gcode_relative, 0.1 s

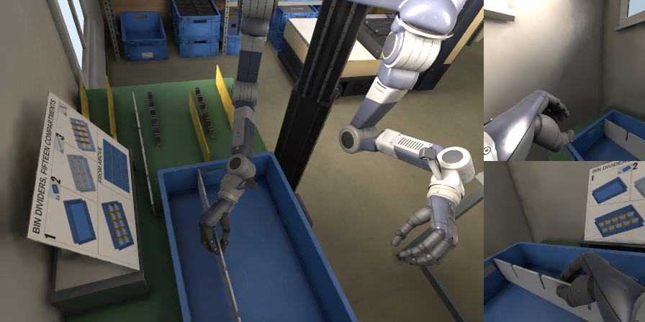R 582 -8 120, 52 53 -66, 79 -60 14, 0, tips 15 37 124, 21 53 125, 4 51 125, -13 47 121, -28 49 109. L 468 365 343, 59 -41 -69, -79 -44 -41, 25, tips 15 -27 124, 21 -67 125, 4 -67 125, -12 -67 122, -28 -70 109. Base. Camera 900 138 905, -61 -23 -76, -47 87 11

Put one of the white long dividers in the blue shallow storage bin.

T1 G91 G1 X-0.9 Y0.3 Z-4.9 A0.0 B0.0 C0.0 S0.0
T2 G91 G1 X0.0 Y0.0 Z0.0 A0.0 B0.0 C0.0 S24.5
